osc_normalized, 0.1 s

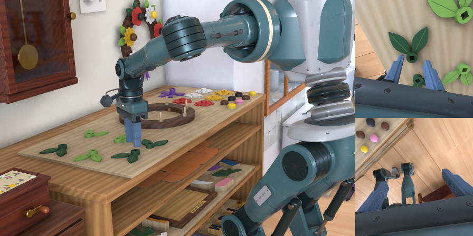R 329 -255 273, 0 0 -100, 0 -100 0, 110. L 210 504 51, 0 1 -100, 100 -8 0, 40. Base. Camera -933 1121 492, 80 -54 -28, -57 -82 -4

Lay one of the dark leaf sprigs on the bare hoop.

[0.000, 0.000, 0.000, 0.000, 0.000, 0.000, -1.00, -0.009, -0.001, -0.044, 0.000, 0.000, 0.000, 0.27, 0.000, 0.000, 0.000]
